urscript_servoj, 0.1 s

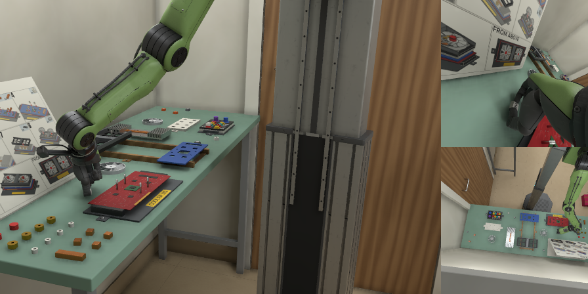R joints 9 25 44 -85 124, 265 -468 0, -11 10 -99, -74 -67 1, 5, tips 18 32 107, 18 60 108, 7 44 70, -10 40 62. Torso joints 923. Base. Camera 1074 340 454, -85 -45 -28, -48 88 3
servoj([0.1623, 0.4351, 0.7633, -1.4785, 2.1657])
rq_move(241)
set_thumb([0.018, 0.032, 0.107])
set_index([0.018, 0.060, 0.108])
set_middle([0.007, 0.044, 0.070])
set_ring([-0.010, 0.040, 0.062])
set_torso([0.923])
set_base([0.000, 0.000, 0.0000])

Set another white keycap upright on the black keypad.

servoj([0.1563, 0.4360, 0.7755, -1.4833, 2.1697])
rq_move(255)
set_thumb([0.018, 0.037, 0.104])
set_index([0.019, 0.053, 0.105])
set_middle([0.007, 0.044, 0.067])
set_ring([-0.010, 0.040, 0.059])
